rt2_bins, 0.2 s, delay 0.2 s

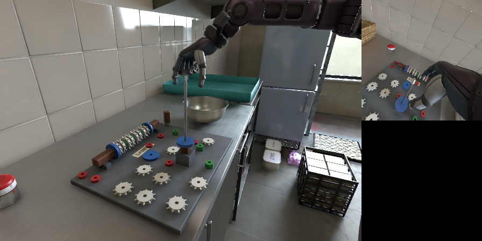R 495 -216 255, -8 31 -95, 97 24 0, 42, tips 13 2 105, 13 76 106, 5 36 62, -9 33 54, -18 33 48. Base. Camera 156 186 372, 62 -68 -40, -74 -67 -1

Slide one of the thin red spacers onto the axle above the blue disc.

0 137 155 120 117 125 133 123 128 128 128 128 128 128 128 128 128 128 128 128 128 128 129 128 128 128
